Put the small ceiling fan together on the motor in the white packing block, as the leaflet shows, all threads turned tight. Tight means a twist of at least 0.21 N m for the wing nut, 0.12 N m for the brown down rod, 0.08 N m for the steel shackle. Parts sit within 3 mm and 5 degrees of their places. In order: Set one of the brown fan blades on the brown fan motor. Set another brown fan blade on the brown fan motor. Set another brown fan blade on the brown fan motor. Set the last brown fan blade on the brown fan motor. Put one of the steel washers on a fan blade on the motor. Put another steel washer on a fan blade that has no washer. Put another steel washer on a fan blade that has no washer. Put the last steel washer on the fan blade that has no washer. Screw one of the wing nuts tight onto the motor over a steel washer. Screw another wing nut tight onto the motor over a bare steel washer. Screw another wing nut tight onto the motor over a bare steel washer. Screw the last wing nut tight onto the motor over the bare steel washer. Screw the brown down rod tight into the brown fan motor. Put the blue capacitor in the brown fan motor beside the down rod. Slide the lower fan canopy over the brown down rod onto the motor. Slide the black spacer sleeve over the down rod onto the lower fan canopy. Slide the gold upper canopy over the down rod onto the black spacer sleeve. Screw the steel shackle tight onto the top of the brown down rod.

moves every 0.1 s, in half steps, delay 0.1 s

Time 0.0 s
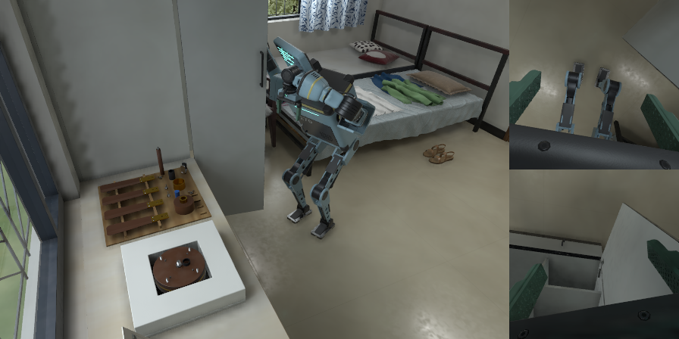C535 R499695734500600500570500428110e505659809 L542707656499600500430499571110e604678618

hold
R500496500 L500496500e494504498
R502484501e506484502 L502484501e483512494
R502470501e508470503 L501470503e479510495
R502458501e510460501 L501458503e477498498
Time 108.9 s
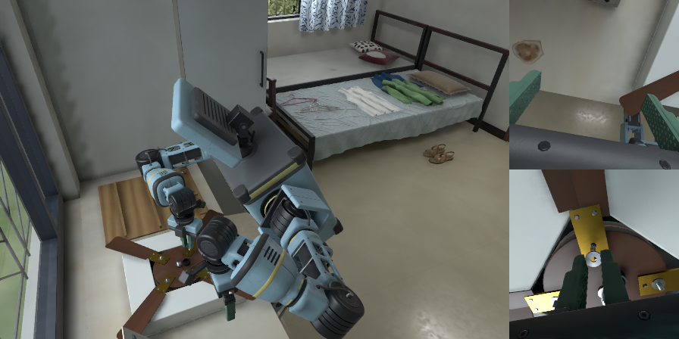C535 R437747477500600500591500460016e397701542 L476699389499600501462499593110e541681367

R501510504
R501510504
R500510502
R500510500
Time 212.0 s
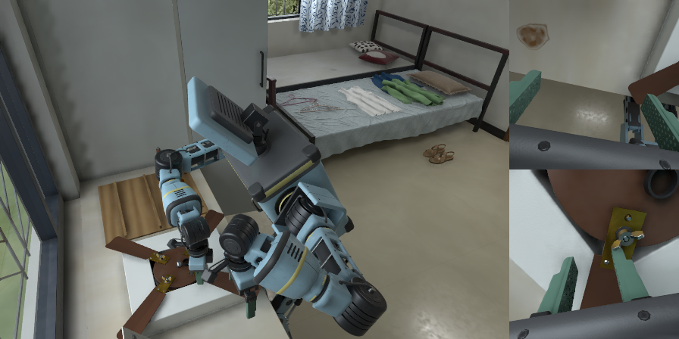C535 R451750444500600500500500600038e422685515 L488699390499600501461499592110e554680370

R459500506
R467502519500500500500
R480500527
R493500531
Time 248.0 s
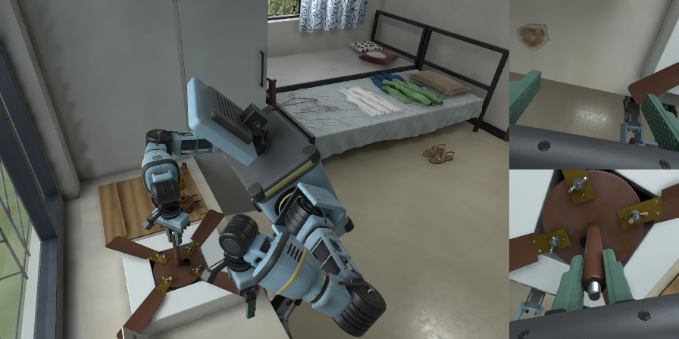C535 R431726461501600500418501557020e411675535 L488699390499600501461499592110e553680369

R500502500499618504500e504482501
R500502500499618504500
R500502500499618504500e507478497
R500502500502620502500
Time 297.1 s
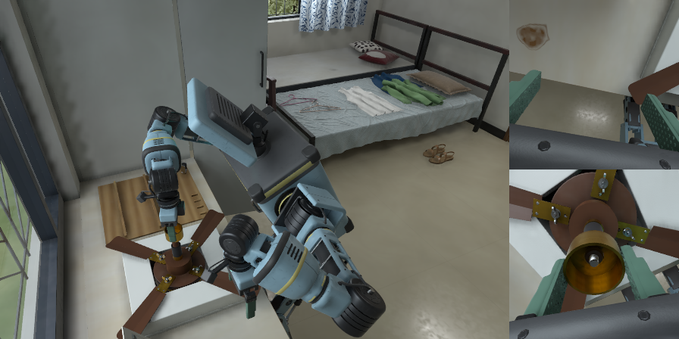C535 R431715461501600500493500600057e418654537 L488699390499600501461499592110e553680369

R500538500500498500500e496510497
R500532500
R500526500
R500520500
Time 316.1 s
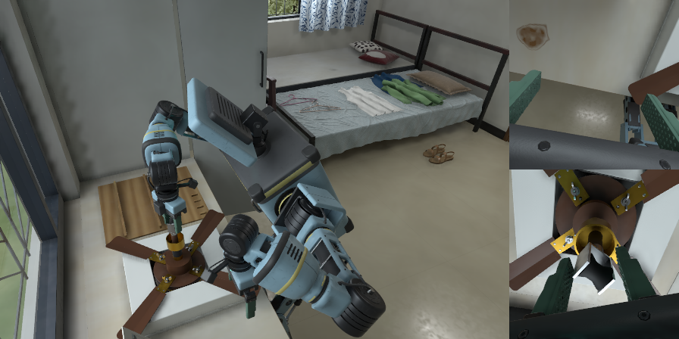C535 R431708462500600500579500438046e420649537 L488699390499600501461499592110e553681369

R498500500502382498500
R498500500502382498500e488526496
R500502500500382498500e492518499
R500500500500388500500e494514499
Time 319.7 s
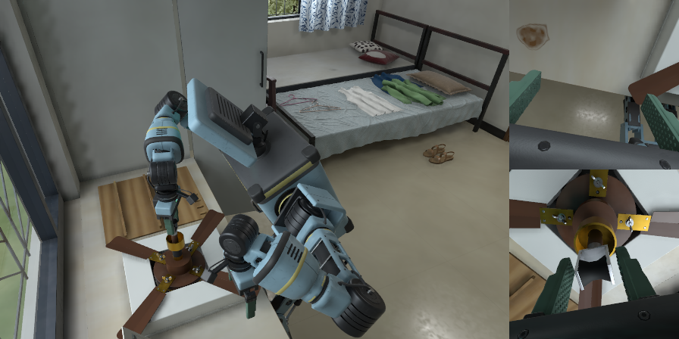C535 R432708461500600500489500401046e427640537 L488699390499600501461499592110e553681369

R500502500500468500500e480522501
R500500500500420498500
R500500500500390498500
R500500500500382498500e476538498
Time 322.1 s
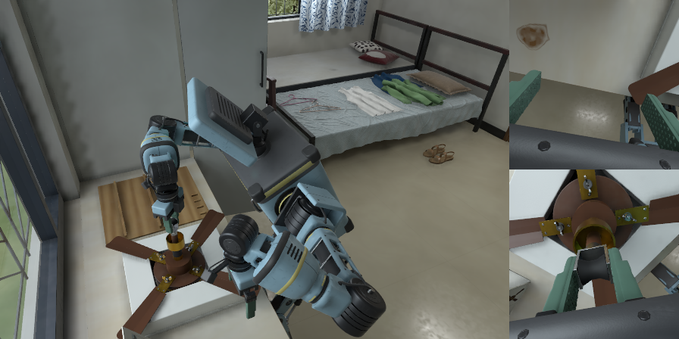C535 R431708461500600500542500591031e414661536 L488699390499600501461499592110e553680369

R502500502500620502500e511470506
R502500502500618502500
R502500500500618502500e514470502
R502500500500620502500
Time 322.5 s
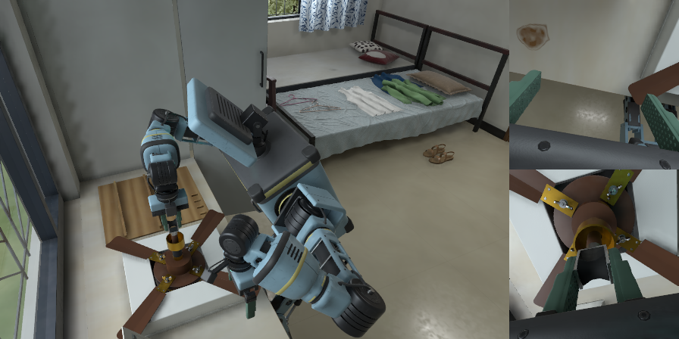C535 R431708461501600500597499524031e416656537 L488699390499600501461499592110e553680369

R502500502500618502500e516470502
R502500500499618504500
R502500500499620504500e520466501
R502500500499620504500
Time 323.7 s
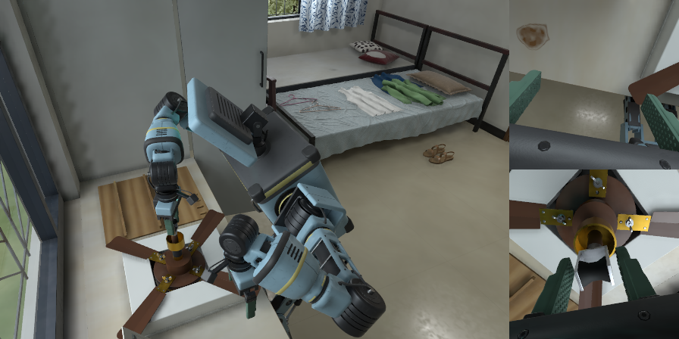C535 R432708461500600500488500401046e426641537 L488699390499600501461499592110e553680369

R500500500500480500500e488514502
R500500500500434498500
R498502502500398498500
R498500502500384498500
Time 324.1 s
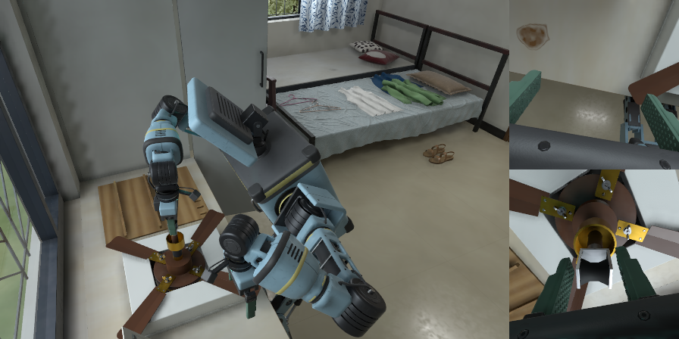C535 R432708461501600500521500402046e423644537 L488699390499600501461499592110e553680369

R500500500502382498500e480534499
R500500500502382500500
R500500500500380500500e486526500
R500500500500380498500
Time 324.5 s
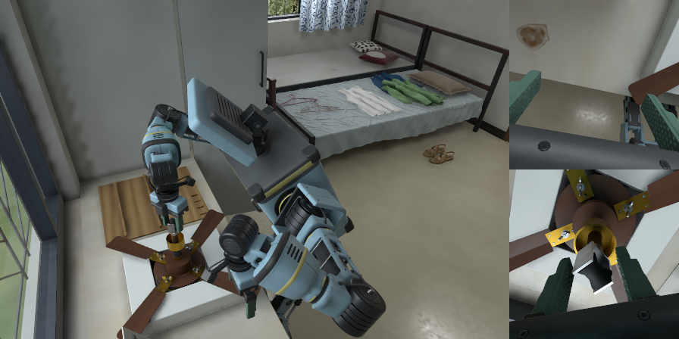C535 R431708461500600500589500455046e418652537 L488699390499600501461499592110e553680369

R498500500502384498500e489528494
R498500500502390498500e493520495
R500500500502394498500e496510497
R500500500500390498500
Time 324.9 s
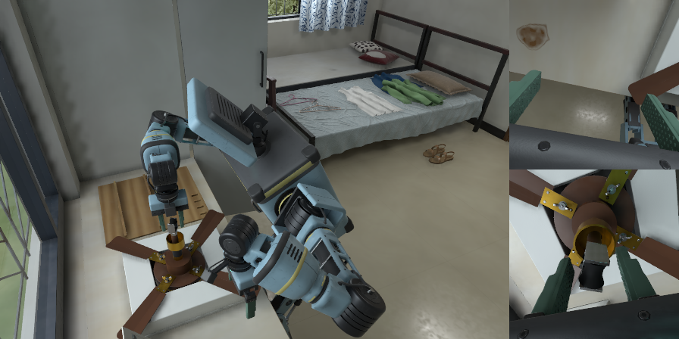C535 R431708462500600500592500538046e416657537 L488699390499600501461499592110e553681369

R500500498500384498500e492522497
R498502500502382500500
R500500498500390500500e495518495
R500500498500432498500
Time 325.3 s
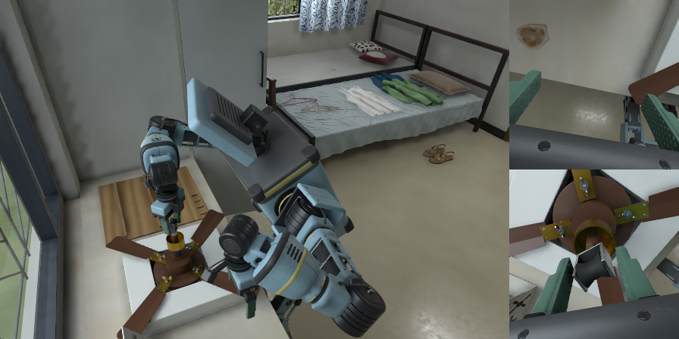C535 R431709461500600500531500595046e414662536 L488699390499600501461499592110e553681369

R500500500500476500500
R500500500500496500500
hold
hold
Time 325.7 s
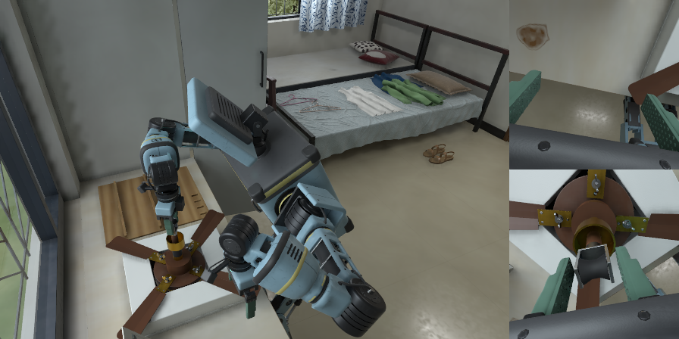C535 R431708461500600500511500599046e414663535 L488699390499600501461499592110e553680369

R500500500500500500477
hold
hold
hold
R500500500500508500500
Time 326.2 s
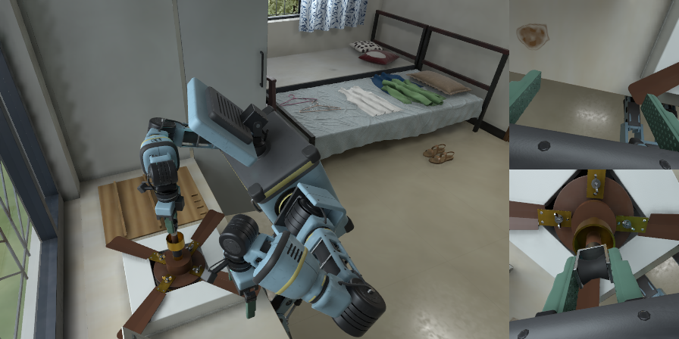C535 R431708461500600500511500599032e414663535 L488699390499600501461499592110e553680369

R500500500500550500491e504488503
R500500500500594502500
R500502500500614502500e507478505
R502502502500620502500
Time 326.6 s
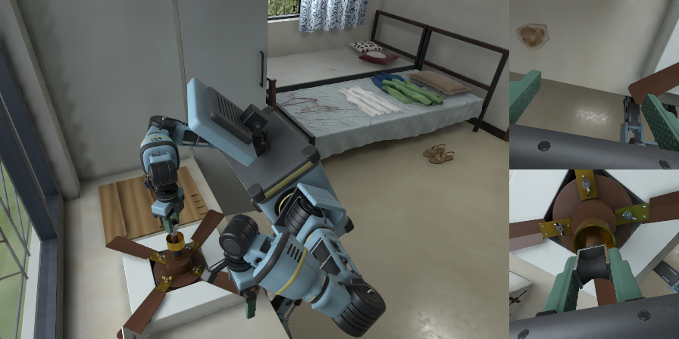C535 R431708461500600500546500589031e415661536 L488699390499600501461499592110e553680369

R502502502500620502500e512470504
R502502502500618502500
R502502502500620502500
R502502502500618502500e514472502
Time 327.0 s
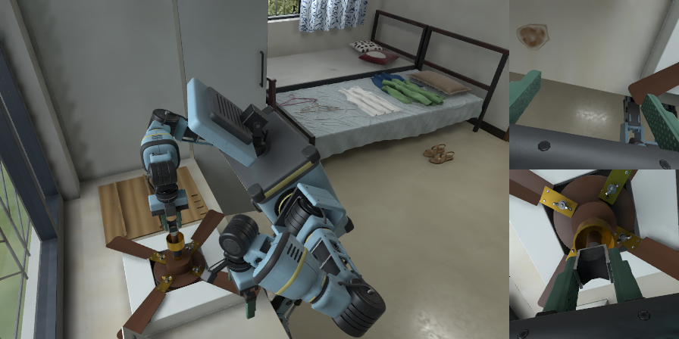C535 R431708461501600500598499519031e417655537 L488699390499600501461499592110e553680369

R502502500500618502500
R502502500499618504500e518468501
R502502500499620504500
R502502500501618504500e524464500
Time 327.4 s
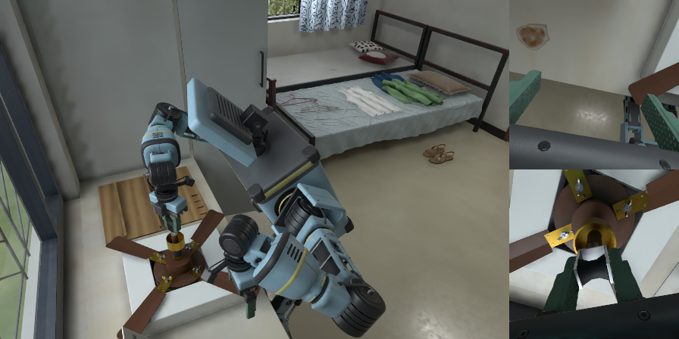C535 R431709461501600500576499435031e420650537 L488699390499600501461499592110e553681369

R502502500501618504500
R502502500501610504500e527466496
R502502500502570502500
R502502500502524502515
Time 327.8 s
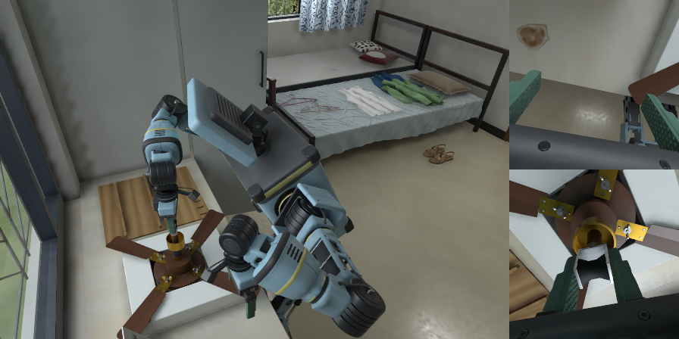C535 R431709461501600499499499400031e424643537 L488699390499600501461499592110e553681369

hold
hold
hold
R500500500500492500500
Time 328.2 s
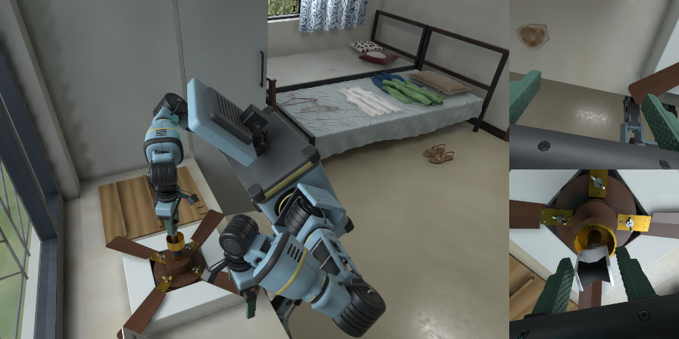C535 R432709461500600500489500401046e425642537 L488699390499600501461499592110e553681369

R500500500500450500500e476532500
R500500502500406498500
R498500502500386498500e473538502
R500500502502380498500
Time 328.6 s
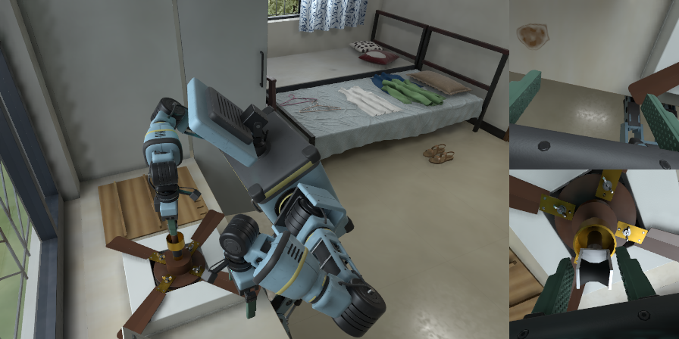C535 R432709461501600500525499403046e421647537 L488699390499600501461499592110e553680369

R500500500502380500500e484530498
R500500500500382498500
R500500500500382498500e488524500
R498500500502382498500
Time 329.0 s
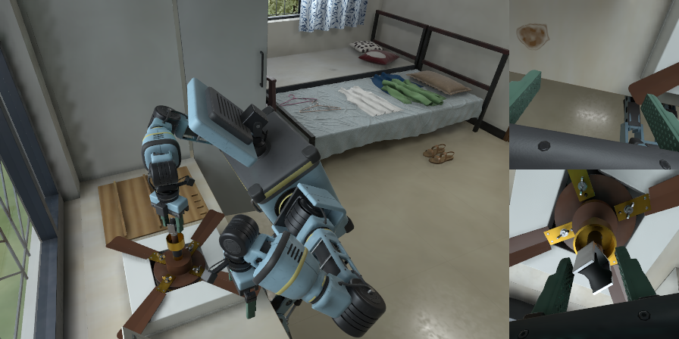C535 R432709462500600500591500459046e417654537 L488699390499600501461499592110e553681369

R498500500502386500500e495516493
R500500498500394498500e496510497
R500500500500392498500
R498500500500386498500e493522495
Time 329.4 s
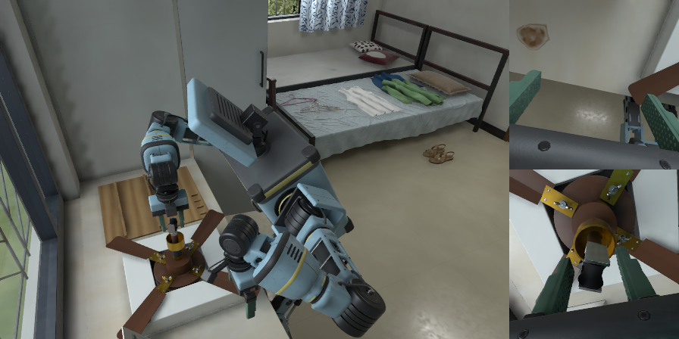C535 R431709461500600500591500541046e416658536 L488699390499600501461499592110e553680369

R498500500502382500500
R500500498502382500500e495520495
R502500498500416498500
R500500500500466500500
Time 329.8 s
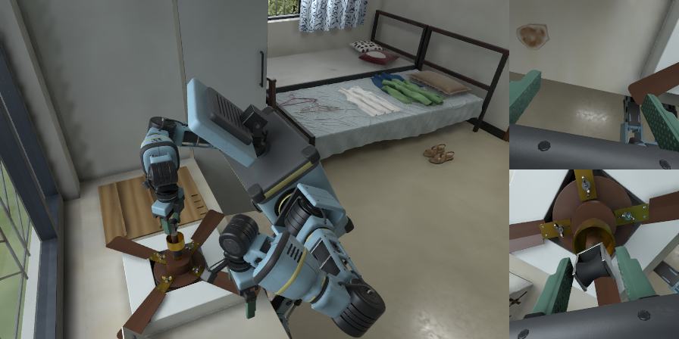C535 R431709461500600500526500597046e414663535 L488699390499600501461499592110e553681369

hold
R500500500500500500500
hold
R500500500500500500477
hold
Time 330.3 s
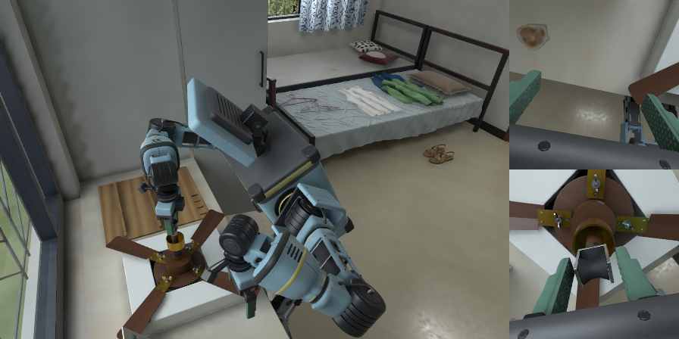C535 R431709461500600500511500599046e414664535 L488699390499600501461499592110e553681369

hold
hold
R500500500500502500500
R500500500500532500491
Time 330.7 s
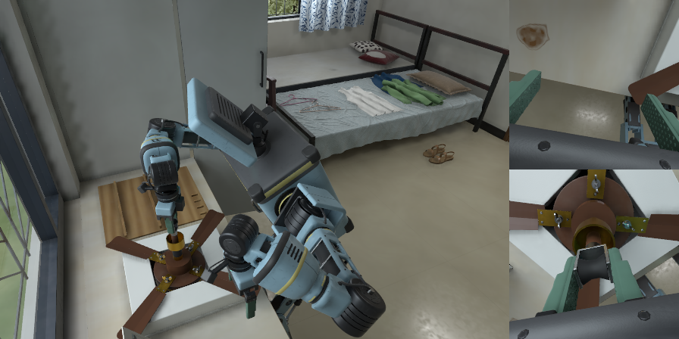C535 R431709461500600500511500599032e414664535 L488699390499600501461499592110e553681369

R500500500500572500500e506482501
R500500500500594502500
R500500500500598502500
R500500500500600502500e508480503
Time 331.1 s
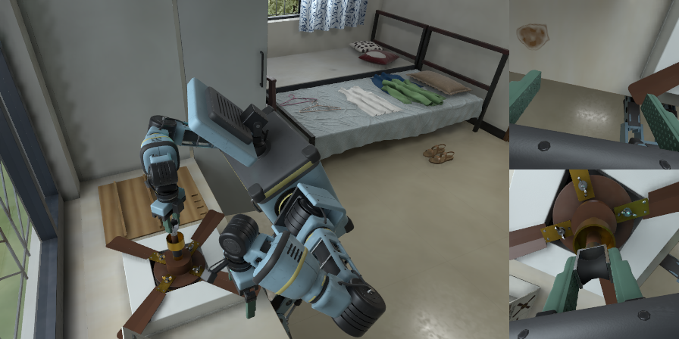C535 R431709461500600500553500585031e415661536 L488699390499600501461499592110e553680369

R498500500500600502500
R500500500500600502500e510476503
R500500500500600502500
R498500500500600502500
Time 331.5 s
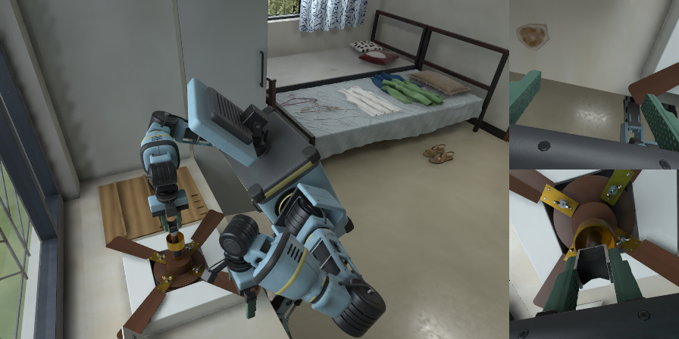C535 R431709461501600501597499525031e416657536 L488699390499600501461499592110e553681369

R498500500499600504500e512474504
R498500500499600504500
R498500500499600504500e515470506
R498500500499600504500
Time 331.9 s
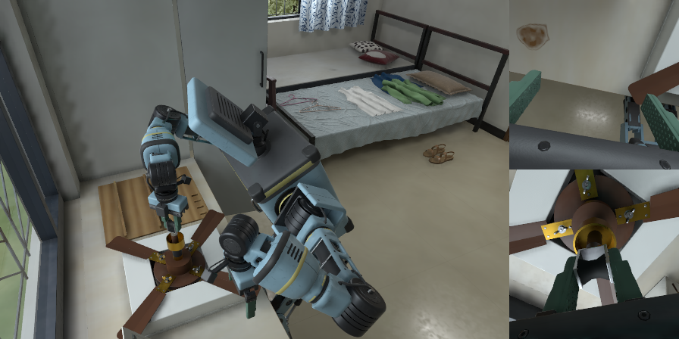C535 R431709461502600500588499452031e418652537 L488699390499600501461499592110e553680369

R498500502499600504500
R498500502499590504500e518472501
R498500502501576504500
R498500500501558504500
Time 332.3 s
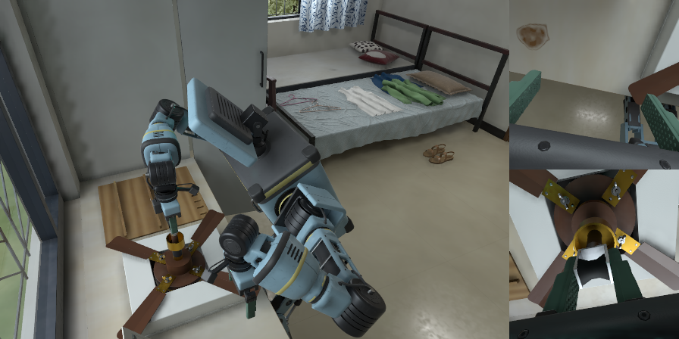C535 R431709461502600499534499406031e421647538 L488699390499600501461499592110e553681369

R498500502501542504500
R498500502502528502500
R498500502502518502500
R498500500502512502500
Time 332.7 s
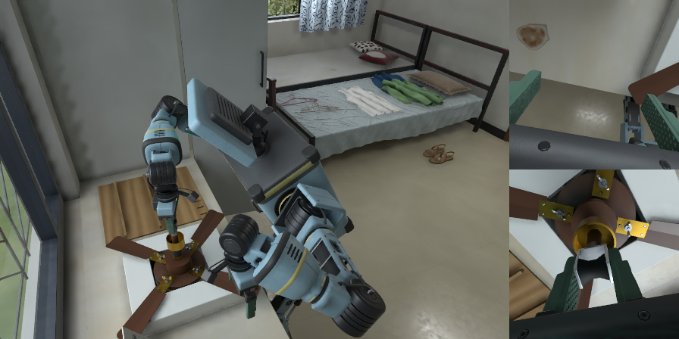C535 R431709461501600499501499400031e423644538 L488699390499600501461499592110e553681369

hold
hold
R498500502502500502516
hold
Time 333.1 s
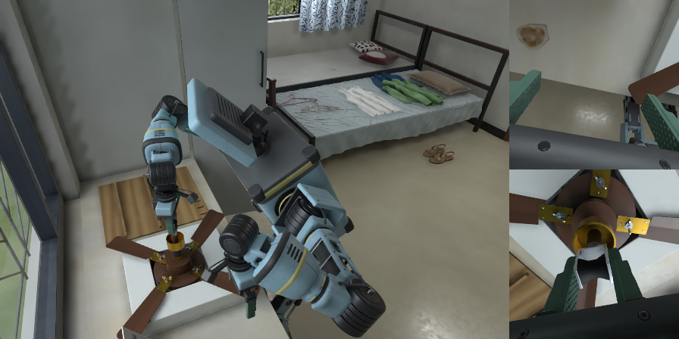C535 R431709461501600499495499400031e423644537 L488699390499600501461499592110e553681369

hold
hold
R502496500
R502486500
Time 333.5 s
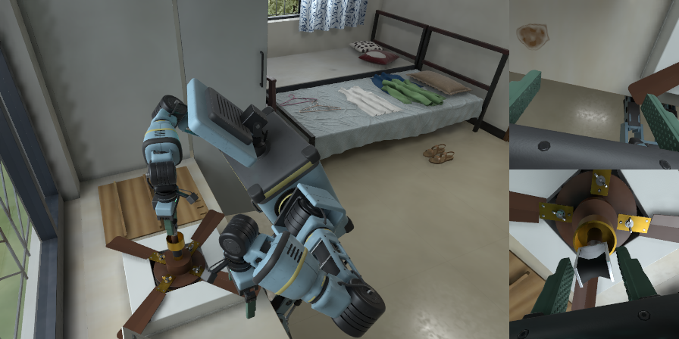C535 R431709461500600500495500400047e424644537 L488699390499600501461499592110e553681369

R500472500
R499454504e499496508
R496446516500500500504e495494519
R484454536e484500538
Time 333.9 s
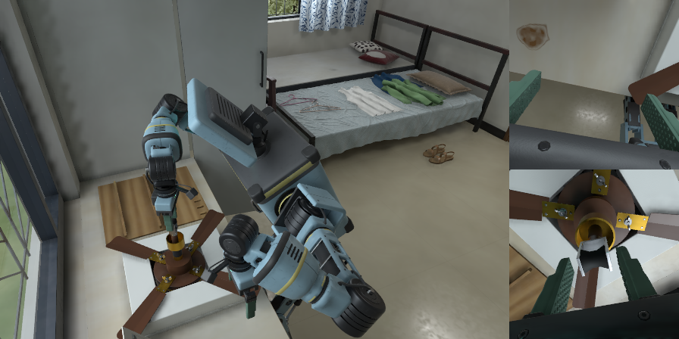C535 R431703462500600500495500400047e424643538 L488699390499600501461499592110e553681369

R475466557500500500503e473508557
R468480576
R467486586500500498504
R467488586
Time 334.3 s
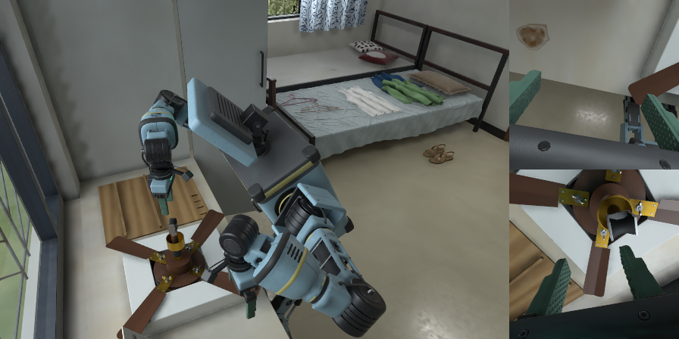C535 R426695473500600500495500400055e419643550 L488699390499600501461499592110e553680369

R470490574
R477494555
R487496532e501498533
R494498513
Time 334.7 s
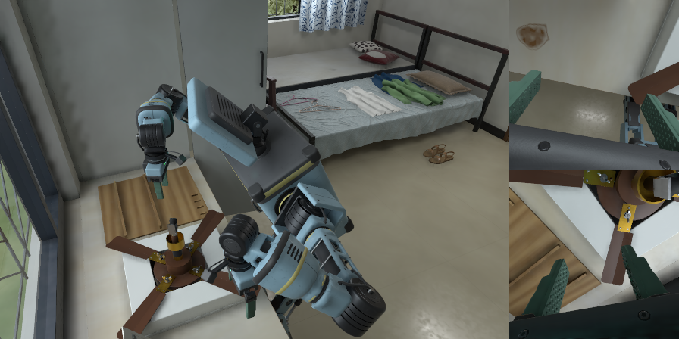C535 R420693490500600499495499400059e416645566 L488699391499600501461499592110e553680369

hold
R500500500
hold
hold
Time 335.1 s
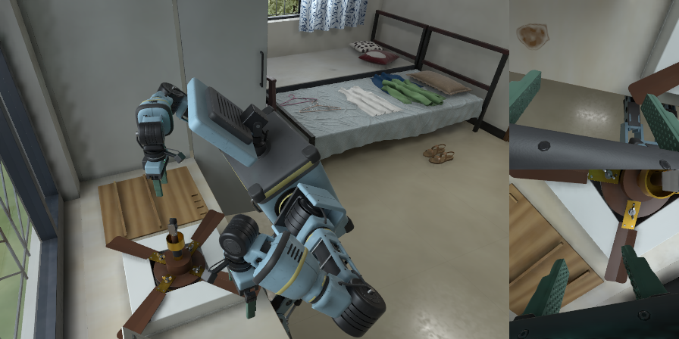C535 R419692491500600500495500400059e417644568 L488699390499600501461499592110e553680369

hold
hold
hold
hold
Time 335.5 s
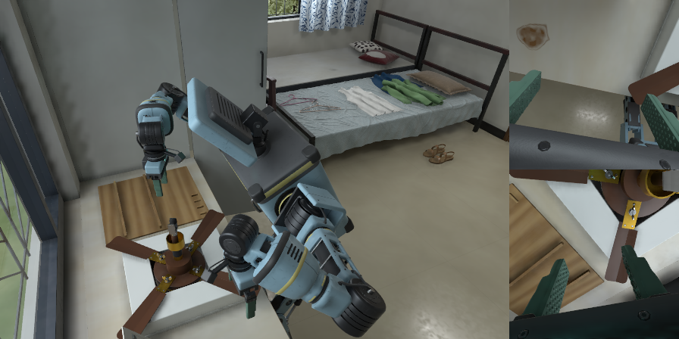C535 R419692491500600500495500400059e417644568 L488699390499600501461499592110e553680369

hold
hold
hold
hold
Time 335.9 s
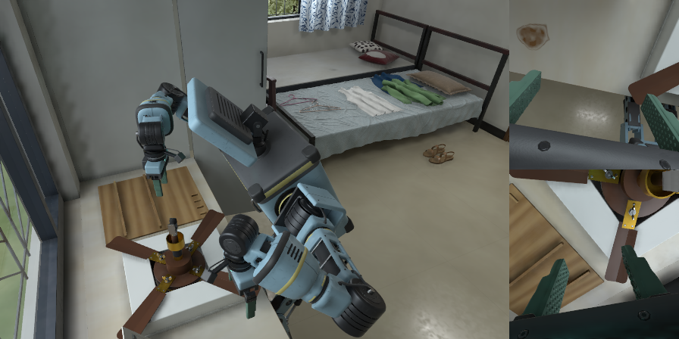C535 R419692491500600500495500400059e417644568 L488699390499600501461499592110e553680369

done
